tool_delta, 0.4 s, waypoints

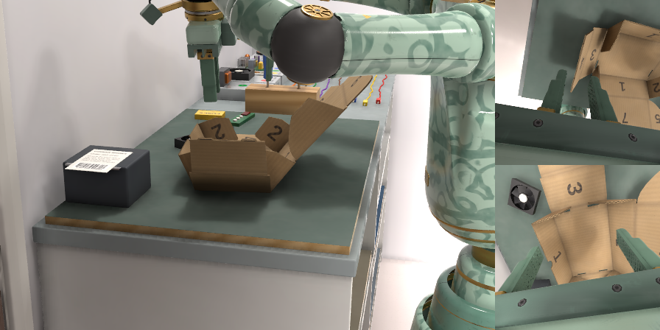R -10 285 1458, -1 100 1, 100 1 -8, 100. L -56 251 1149, 6 99 16, 8 -16 98, 30. Base. Camera 478, 0 31 95, 100 -1 0

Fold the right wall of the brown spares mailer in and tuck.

R503499500500499500500 L500503500500500500500 B506433531
